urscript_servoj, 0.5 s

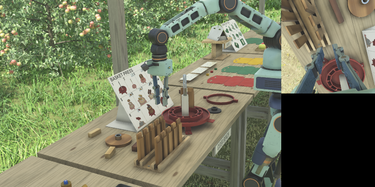R joints -50 53 7 61 -6 66 -27, 412 514 1001, 0 0 -100, 99 -11 0, 27. Torso joints 425. Base. Camera -280 1793 1509, 50 -81 -31, -86 -51 -6
servoj([-0.8720, 0.9217, 0.1189, 1.0687, -0.1038, 1.1592, -0.4739])
rq_move(205)
set_torso([0.425])
set_base([0.000, 0.000, 0.0000])

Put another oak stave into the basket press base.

servoj([-0.9196, 1.0141, 0.1422, 0.9437, -0.1259, 1.1867, -0.5203])
